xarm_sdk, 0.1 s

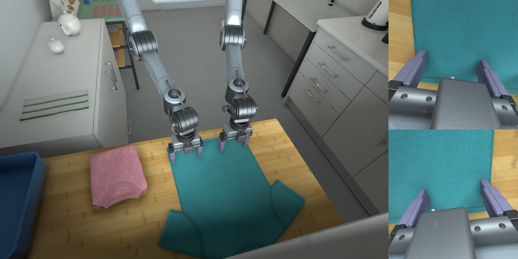R 638 -95 899, 1 0 -100, 5 -100 0, 94. L 629 103 900, 1 0 -100, 5 -100 0, 94. Base. Camera 1071 -186 1600, -61 17 -77, 23 97 3
right.set_servo_cartesian([637.8, -95.2, 899.5, -179.8, -0.5, 2.6])
right.set_gripper_position(850)
left.set_servo_cartesian([629.1, 103.3, 899.6, 179.9, -0.3, 2.7])
left.set_gripper_position(850)
base.move(0.0, 0.0, 0.0)

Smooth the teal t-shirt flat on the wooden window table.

right.set_servo_cartesian([628.7, -96.1, 896.5, -179.7, -0.2, 2.6])
left.set_servo_cartesian([619.1, 103.5, 896.6, 180.0, 0.0, 2.7])
